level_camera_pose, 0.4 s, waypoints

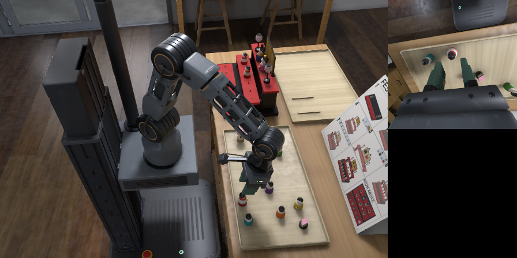R 113 861 594, -24 97 -1, -8 -1 100, 35. Base. Camera 962, -4 72 70, 100 6 0
R528715398476597499492499600035 B500500500

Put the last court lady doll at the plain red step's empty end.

R526727398476597497488500599035
